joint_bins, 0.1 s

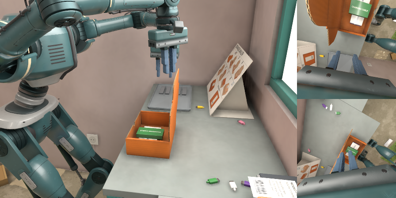R joints 118 19 -107 75 -65 88 -80, 526 -82 308, 5 1 -100, -74 -67 -5, 13. L joints 101 39 -94 98 98 -93 -28, 467 167 216, -1 3 -100, -100 -4 1, 39. Torso joints 342. Base. Camera 646 -848 519, -22 90 -37, 97 23 -1

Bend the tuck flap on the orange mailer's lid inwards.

127 122 129 122 128 128 129 31 123 132 134 122 133 135 119 91 128 128 128 128
